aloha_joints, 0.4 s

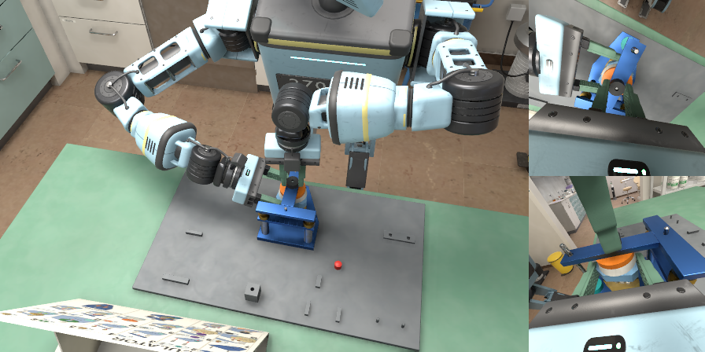R joints 85 54 -81 120 -49 27 -67, 402 -39 986, 0 96 -27, 100 0 0, 64. L joints 133 9 -99 101 -73 81 99, 402 -33 1039, 2 0 -100, -16 99 0, 26. Torso joints 440. Base. Camera 1042 96 1843, -61 -18 -77, -23 97 -5
[2.316, 0.150, -1.720, 1.767, -1.268, 1.416, 1.724, 0.23, 1.480, 0.947, -1.421, 2.096, -0.850, 0.467, -1.166, 0.58, 0.440, 0.000, 0.000, 0.000]

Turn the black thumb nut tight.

[2.246, 0.159, -1.648, 1.767, -1.325, 1.486, 0.806, 0.00, 1.482, 0.947, -1.421, 2.097, -0.850, 0.467, -1.164, 0.52, 0.440, 0.000, 0.000, 0.000]
